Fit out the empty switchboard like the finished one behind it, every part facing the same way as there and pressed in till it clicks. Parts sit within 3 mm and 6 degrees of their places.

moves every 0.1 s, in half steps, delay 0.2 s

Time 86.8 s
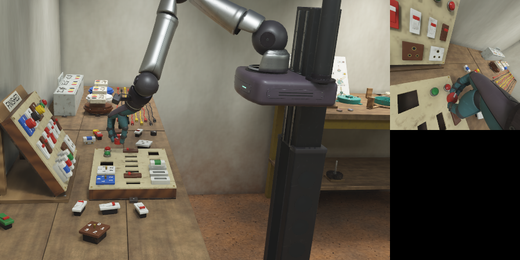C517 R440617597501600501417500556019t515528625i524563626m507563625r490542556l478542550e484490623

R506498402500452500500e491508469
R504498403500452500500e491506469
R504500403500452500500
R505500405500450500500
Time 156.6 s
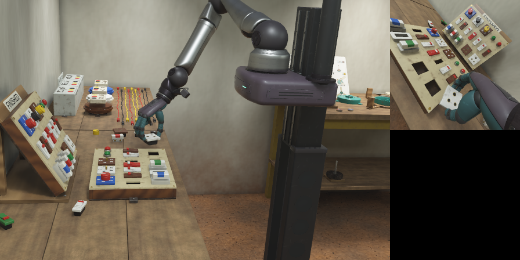C517 R466619618500600500412500453049t515513624i523576626m506577626r490542556l478542551e522498676

R519510450500544500500e467552497
R517514458500538500500
R511512474501526502500
hold
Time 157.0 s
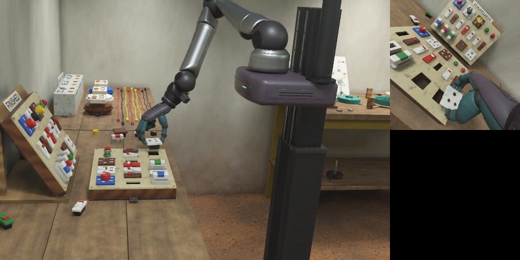C517 R469621609500600500403500477049t515513624i523576626m506577626r490542556l478542551e516505676

R503502496t500522496m500490497
hold
hold
hold
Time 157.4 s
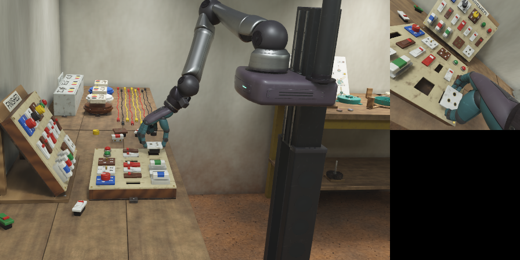C517 R470622608500600500402500482049t515513624i523576626m506577626r490542556l478542551e515508676

R499502498497502499500
R499504498493504499500
R499508498
R500510500
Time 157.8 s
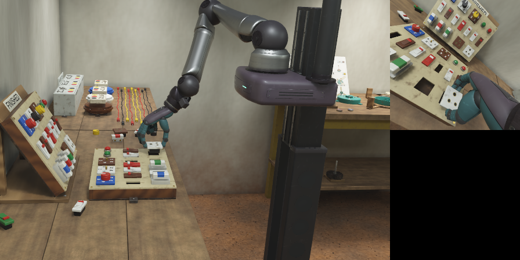C517 R470622607500600499401500483049t514513624i523576626m506577625r490542556l478542551e515509676

R500512500
R502512499
R502512499
R502512499
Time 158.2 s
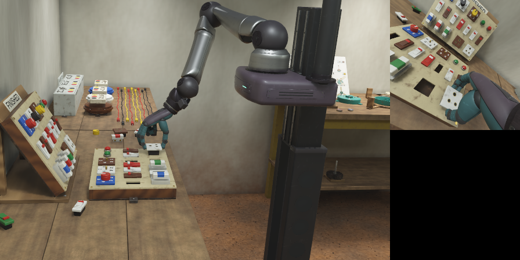C517 R469624607500600497401500484049t514513624i523576626m506577625r490542556l478542551e516512677

R502512499
R502512499t502522497
hold
hold
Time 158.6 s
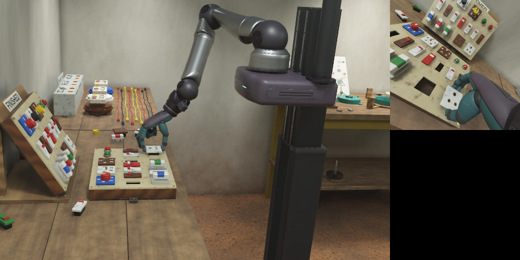C517 R469626607500600497401500484049t514513624i523576625m506577625r490542556l478542551e515514677

hold
hold
Rt501511499i500495499m500495499
Rt499500500i500499500m500499500
R502496499t500498500i500502500m500502500
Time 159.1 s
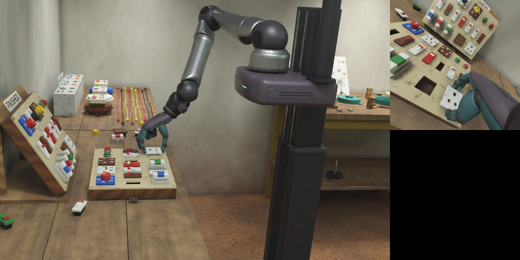C517 R469627607500600497401500484050t514512624i524576625m506577626r490542556l478542551e515514677

R502492499t500496500i500504500m500504500
R502474499t501496500i500508500m500507500r500499502l500499501
R500458500501500502500t501498500i500506500r500497503l500500503
R486460498500502509500t501501500i500503500m500503500r500499506l500499503e511478503
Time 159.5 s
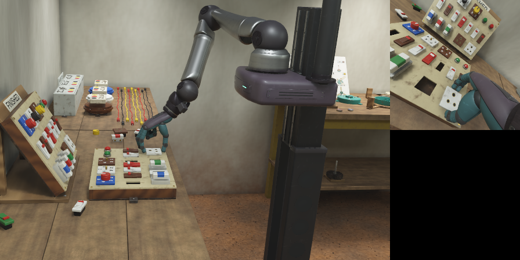C517 R469626607500600497401500484058t514508624i524581626m506581626r490542557l478542551e515513677

R470476498501502515500r500499504l501498506e515516512
R458494497500502522500t500502500e513544516
R456502498500500522500r500500502l500500503e509550513
R470512498r500500502l500500502e505544509
